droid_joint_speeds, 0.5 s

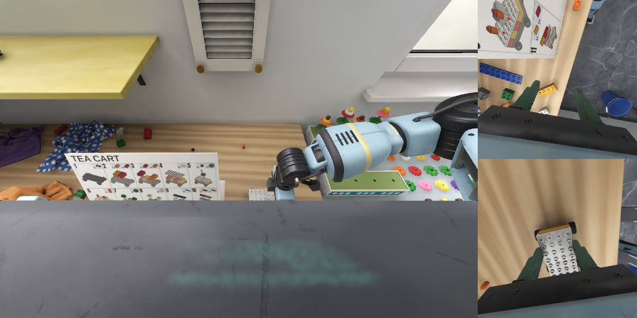R joints 99 33 -120 122 -111 65 5, 317 -132 72, 0 1 -100, -100 0 0, 57. L joints 89 112 -105 127 -104 65 -72, 197 519 124, 0 0 -100, -100 0 0, 67. Torso joints 492. Base. Head 0 57. Camera 115 1 623, 55 0 -84, 0 -100 0

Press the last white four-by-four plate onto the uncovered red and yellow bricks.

[-0.02, -0.01, -0.01, -0.03, -0.01, -0.01, -0.01, 0.62, 0.00, 0.00, 0.00, 0.00, 0.00, 0.00, 0.00, 0.39, -0.001, 0.000, 0.000, 0.000, 0.00, 0.00]
